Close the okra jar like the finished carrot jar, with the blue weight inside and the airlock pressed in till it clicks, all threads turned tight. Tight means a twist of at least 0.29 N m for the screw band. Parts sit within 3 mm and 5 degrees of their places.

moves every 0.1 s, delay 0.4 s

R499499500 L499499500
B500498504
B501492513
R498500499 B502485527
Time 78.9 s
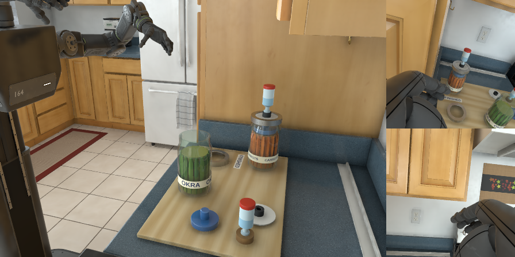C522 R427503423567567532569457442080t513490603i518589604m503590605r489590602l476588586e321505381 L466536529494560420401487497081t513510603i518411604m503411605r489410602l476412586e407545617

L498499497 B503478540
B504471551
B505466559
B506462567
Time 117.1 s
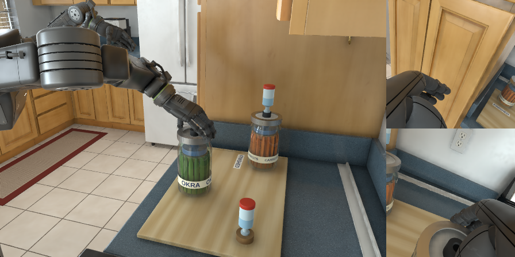C522 R501580444526594521585488449080t513489603i518588605m503591605r490589602l476585588e450521376 L433536546542560432421487440081t513510603i518411604m503411605r489410602l476412586e334545583

Rt499503500i499500500m500499500r500499500
Rt499500500i500501500m500501500r500501500
Rt500499500l500501500
Rt500499500i500502499m500502499r500502500l500502499
Rt500499500i500503499m500503498r500503500
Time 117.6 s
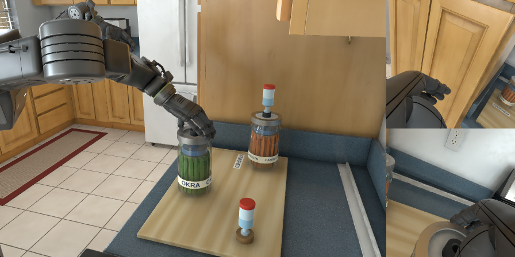C522 R501580444526595519584488447080t514489603i518587605m503590605r490589602l476585588e450519378 L433536546542560432421487440081t513510603i518411604m503411605r489410602l476412586e334545583

Rt499499500i500504499m500503498r500503499l500503498
Rt499493496i500510495m500508495r500507496l501505496
Rt497491494i500510494m500509494r500508495l500509493
R499500499t498494495i500508495m500506496r500506496
Rt499500499m500501500
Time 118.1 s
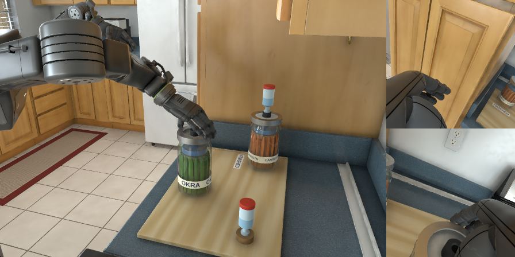C522 R501580444526595519584487447080t514486602i518588605m503593604r490591602l476586587e450519378 L433536545542560432421487440081t513510603i518411604m503411605r489410602l476412586e334545583

Rt501502501i500504497m500498502l499505496
Rt501502501i500503497
R499499499499494501500i500503497e498495498
R499500499497483503500i500503497l500502498
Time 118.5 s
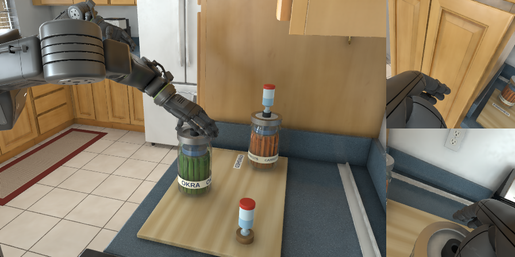C522 R501580444526595519584488446080t512477597i518596601m503601598r490599597l477592583e450519378 L433536545542560432421487440081t513510603i518411604m503411605r489410602l476412586e334545583

R499500498496469505500i500503497
R499500498495456505500i500503497e483502467
R499499497494448504500i500503497
R498500497493443503500i500503497e482509468
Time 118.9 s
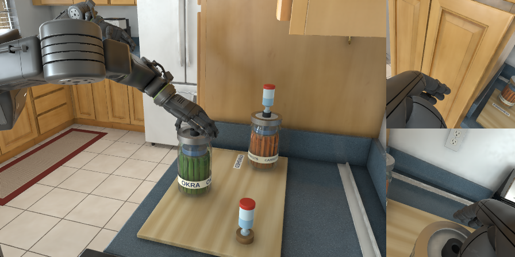C522 R501580444526595519584488448080t513480598i518596601m503599600r490600596l476595581e450518378 L433536546542560432421487440081t513510603i518411604m503411605r489410602l476412586e334545583

R498499498493442502500i500503497e487512476
R498499498493441501500i500503497
R499498499494441499500i500503497
R499497499494441497500i501503497
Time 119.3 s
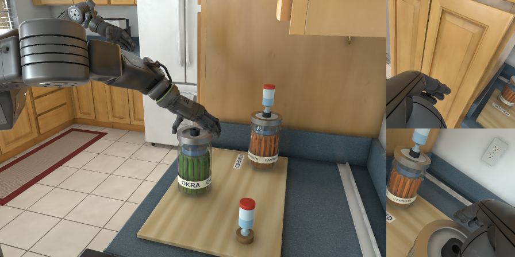C522 R501580444511597521599491489080t513480598i517596601m503599600r490600596l477594581e445518369 L433536545542560432421487440081t513510603i518411604m503411605r489410602l476412586e334546583

R499497499495442495500i501503497
R498498498496442495500i500503497
R497499498496446494500i500503497
R496499498497453494500i500503497e512513515
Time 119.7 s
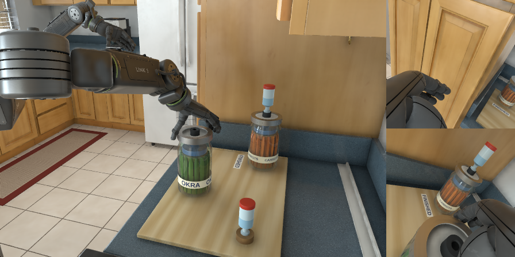C522 R499581443495599513584497554080t513480598i517596601m503599600r490600596l477594581e442521363 L433536545542560432421487440081t513510603i518411604m503411605r489410602l476412586e334545583

R497499499498465494500i500503497e509506513
Ri500503497
R498499500499491498500i500503497
hold
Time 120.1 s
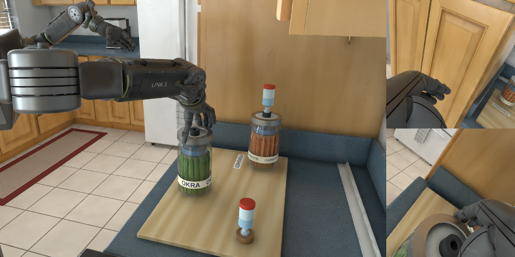C522 R499581442495600503534499594080t513480598i517596601m503599600r490600596l477594581e445527365 L433536545542560432421487440081t513510603i518411604m503411605r489410602l476412586e334545583

Ri501503497
R499500499i501503497
Rt500503501i500496502m500497502r500497502l500493505
Rt500505502i500488504m500495503r500495503l500490507
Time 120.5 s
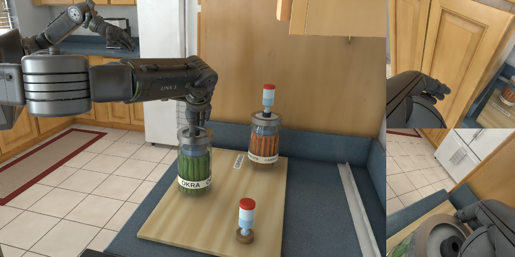C522 R499580442500600500504500600080t513480598i517596601m503599600r490600596l477595581e447528368 L433536545542560432421487440081t513510603i518411604m503411605r489410602l476412586e334545583

Rt500505503m500495503r500495503
Ri500498501m500495503r500495503
Ri500502500m500495503r500495503l500496502
Rt500498498m500495502r500495502
Rm500494501r500495501l500497502
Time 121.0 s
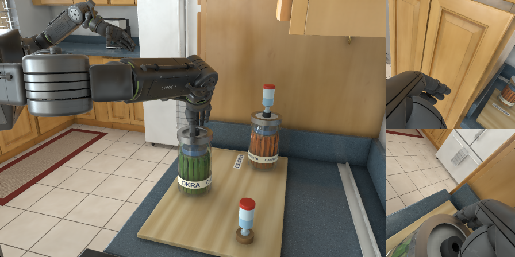C522 R499580442500600500504500600080t513482599i518592603m503597601r490597598l477588585e447528368 L433536545542560432421487440081t513510603i518411604m503411605r489410602l476412586e334545583

Rm500494500r500495501
Rt500505502i500495502m500499500r500495500l500502499
Rt500510505i500493503m500498501
Rt500514505i500491503m500497501
